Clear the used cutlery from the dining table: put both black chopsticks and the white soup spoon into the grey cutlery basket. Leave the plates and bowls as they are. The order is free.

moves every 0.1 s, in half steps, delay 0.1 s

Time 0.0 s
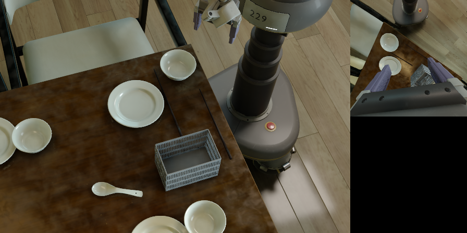C559 R542817508500600500589500455094e575692548

hold
R500502500
R500512500e500512500
R500526500e500526500
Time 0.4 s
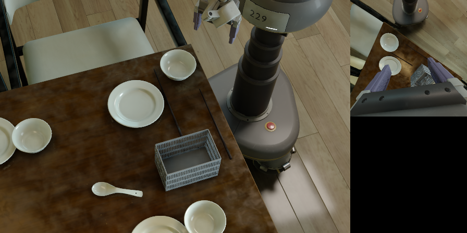C559 R542817508500600500589500455094e574692548

R500542500e500542500
R500556500e497554497
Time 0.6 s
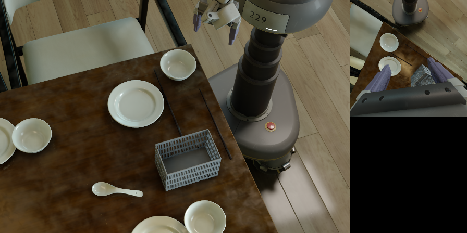C559 R542821508500600500589500455094e574695548

R500566500e495560493
R500566500e496562495
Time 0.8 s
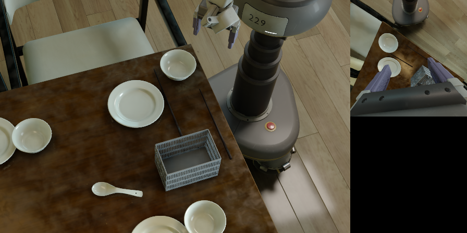C559 R542824508500600500589500455094e574697547

R500566500e497562497
R501562502e500560500
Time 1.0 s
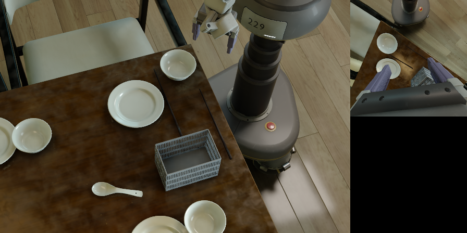C559 R542830508500600500589500455094e574702547

R501560502e500560500
R501558502e500558500
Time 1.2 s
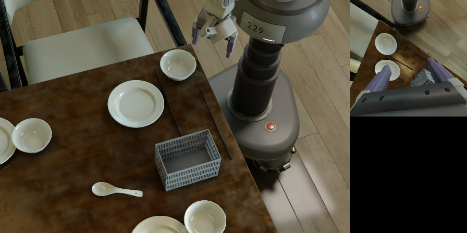C559 R542834508500600500589500455094e573707547

R500554500e501556502
R500554500e501556502
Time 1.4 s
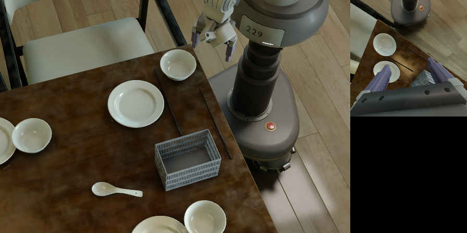C559 R542839508500600500589500455094e573711547

R500554500e503556501
R500556500e500558500
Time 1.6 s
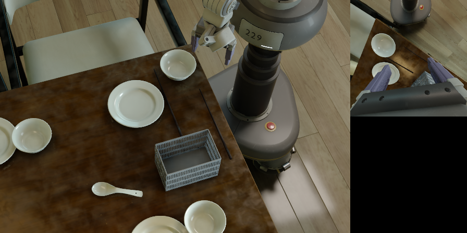C559 R542843508500600500589500455094e573715547

R500556500e500558500
R500556500e500558500
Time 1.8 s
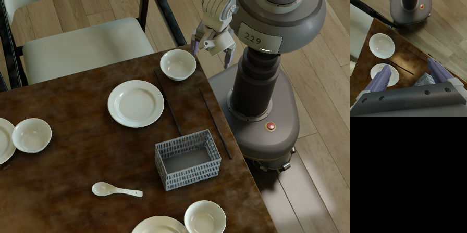C559 R542848508500600500590500455094e574720547

R500556500e500558500
R500552500e503556503
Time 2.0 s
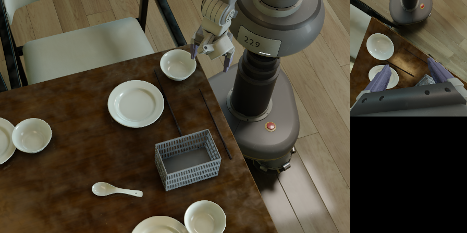C559 R542853508500600500589500455094e574727547

R500542500e507550508
R500526500e507534508
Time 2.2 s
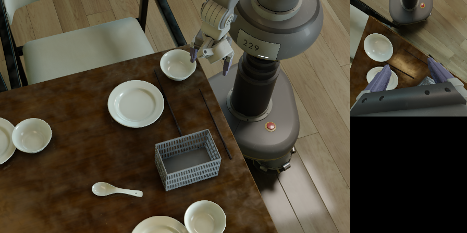C559 R542856508500600500589500455094e574729547

hold
hold
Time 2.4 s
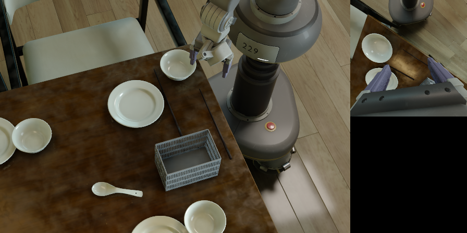C559 R542858508500600500590500455094e575733548

hold
R488478485493500505500
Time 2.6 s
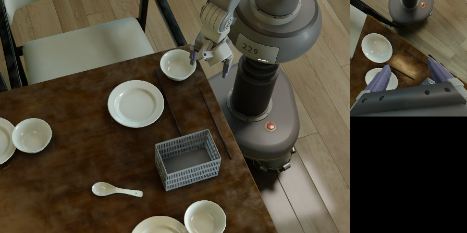C559 R541858508500600500590500455094e575733548

R471454466486500508500
R448432439476502516500
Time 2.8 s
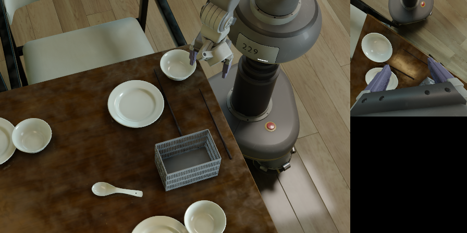C559 R541857507499600499590500455094e575733548

R429426419470502521500
R414434403465502527500
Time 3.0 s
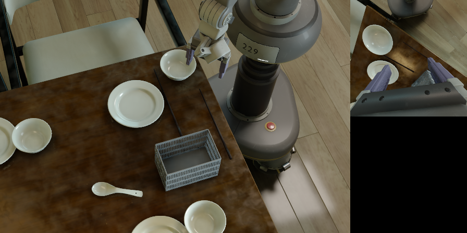C559 R535850501494599490589501455094e577731551

R403444392462500530500
R397456386461502531500
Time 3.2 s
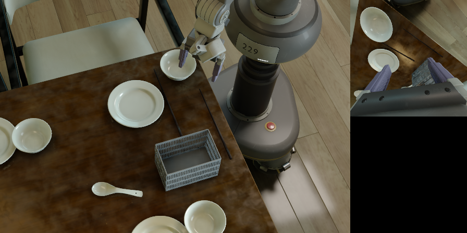C559 R530847495488598484589503454094e577731551

R394468381461502531500
R393482381464502527500
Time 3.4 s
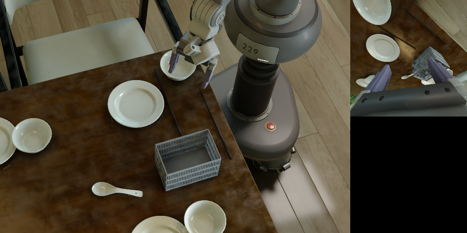C559 R520843484478593472588506453094e574733549

R394496381467500524500
R395512382471500520500
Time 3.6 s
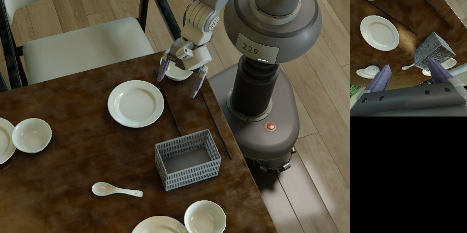C559 R514842477474590466588508453094e572734547

R398526384474500515500
R402542388478500511500
